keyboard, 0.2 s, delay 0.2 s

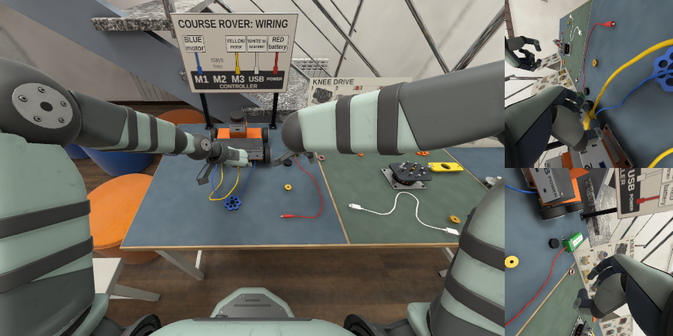R 180 372 374, 48 88 0, 1 -1 100, 11, tips 14 23 91, 14 56 92, 5 36 62, -9 34 55. L -46 455 408, -2 87 49, -100 -1 -2, 6, tips 15 -26 90, 16 -51 91, 5 -38 53, -9 -36 47. Base. Head 0 49. Camera 546, 0 75 66, 100 0 0

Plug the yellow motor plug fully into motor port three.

R> x1 L> a2 f4 w3 x6
